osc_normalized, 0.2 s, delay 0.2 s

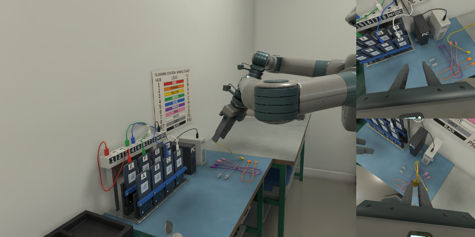R 564 -4 318, 32 17 -93, 46 -89 0, 16. L 579 271 247, 52 -11 -85, -21 -98 0, 46. Base. Camera 190 1276 566, 49 -84 -21, -87 -49 -5

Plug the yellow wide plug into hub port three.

[0.002, 0.002, 0.345, 0.000, 0.000, 0.000, 1.00, -0.047, -0.310, -0.130, -0.052, -0.089, -0.326, 0.28, 0.000, 0.000, 0.000]
